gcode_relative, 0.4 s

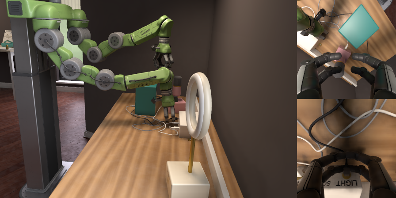R 691 -109 783, 19 0 -98, 1 100 0, 0, tips 18 -5 131, 18 4 131, -18 14 130, -18 -14 130. L 628 68 1034, 0 0 -100, -67 74 0, 21, tips 18 18 130, 18 -19 130, -18 -18 130, -18 18 130. Base. Camera 651 -1349 1292, -7 95 -30, 100 8 4

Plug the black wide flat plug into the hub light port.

T1 G91 G1 X10.6 Y-0.9 Z0.0 A0.0 B0.0 C0.0 S0.3
M100 (base) -0.3 -0.3 0.0
